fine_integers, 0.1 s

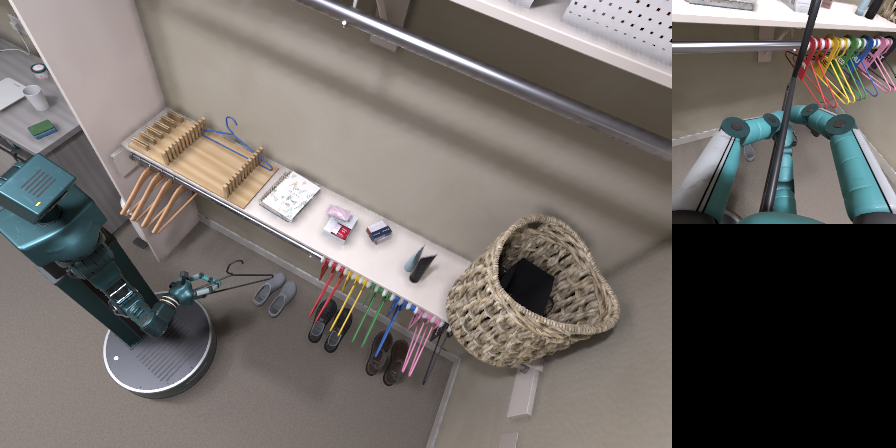R 310 228 1014, 32 88 -34, 86 -43 -29, 3, tips 0 -4 151, 12 7 153, -11 6 153. Base. Camera 852 -61 2320, -23 50 -83, 79 59 14
30954,22786,101437,-18685,-9054,-10447,308,0,-351,15100,1173,677,15312,-1079,623,15321,0,0,0

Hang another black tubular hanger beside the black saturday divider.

30969,22807,101459,-18677,-9054,-10452,0,0,-406,15203,623,327,15065,-1020,578,15291,5895,51,139
